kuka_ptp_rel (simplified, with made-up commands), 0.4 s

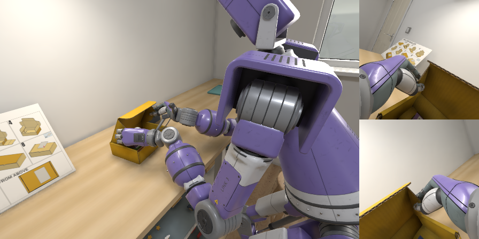R joints 43 13 -38 113 -48 -70 124, 586 -98 132, 88 28 -38, 39 -89 25, 0, tips 17 40 124, 21 57 127, 5 52 124, -13 53 121. L joints 37 12 -31 113 -51 -56 122, 586 100 130, 88 -34 -33, -44 -85 -30, 2, tips 17 -41 123, 20 -63 125, 4 -55 125, -12 -52 121. Torso joints 402. Base. Camera 55 566 516, 44 -77 -45, -88 -48 -4

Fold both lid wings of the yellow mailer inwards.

R: PTP_REL {A1 -3.71, A2 2.84, A3 -2.69, A4 -3.00, A5 -11.78, A6 5.50, A7 8.75}
R: GRIP(0.1)
R: SET_thumb({thumb_x -0.8, thumb_y -1.9, thumb_z 0.8})
L: PTP_REL {A1 -3.35, A2 2.57, A3 -1.03, A4 -3.73, A5 -13.30, A6 6.63, A7 9.37}
L: GRIP(0.0)
